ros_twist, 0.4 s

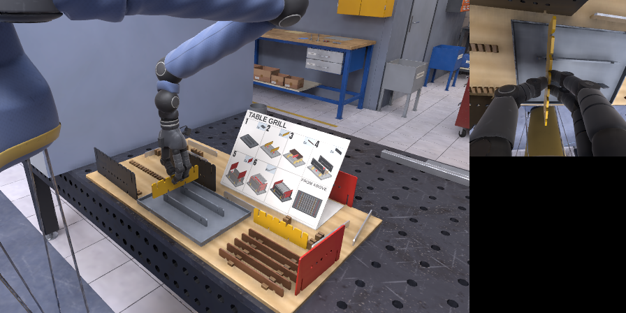R 555 -212 112, -3 -8 -100, -34 -94 8, 0, tips 0 -10 176, 15 10 178, -15 10 178. Base. Camera -389 -810 725, 83 34 -44, 38 -92 2

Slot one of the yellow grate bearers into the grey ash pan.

twist: {linear: {x: 0.000, y: 0.000, z: -0.007}, angular: {x: 0.00, y: -0.02, z: 0.01}}
gripper: {position: 0.000}
thumb: {thumb_x: 0.000, thumb_y: 0.000, thumb_z: 0.000}
index: {index_x: 0.000, index_y: 0.000, index_z: 0.000}
middle: {middle_x: 0.000, middle_y: 0.000, middle_z: 0.000}
cmd_vel: {linear: {x: 0.000, y: 0.000}, angular: {z: 0.000}}
